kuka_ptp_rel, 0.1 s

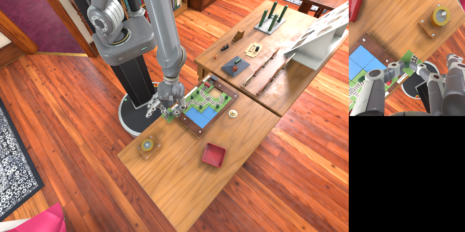R joints -45 27 -29 132 -16 21 145, 484 59 93, 19 -23 -95, -52 -85 10, 9, tips 0 -17 175, 30 105 171, 0 15 178, -30 107 170. Torso joints 756. Base. Camera 835 -41 753, -43 14 -89, 47 88 -9

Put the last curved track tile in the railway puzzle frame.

PTP_REL {A1 -1.37, A2 -0.64, A3 0.31, A4 0.26, A5 -1.14, A6 -0.40, A7 -0.89}
GRIP(0.0)
SET_index({index_x 0.0, index_y -2.2, index_z 1.3})
SET_ring({ring_x 0.0, ring_y -2.8, ring_z 1.5})
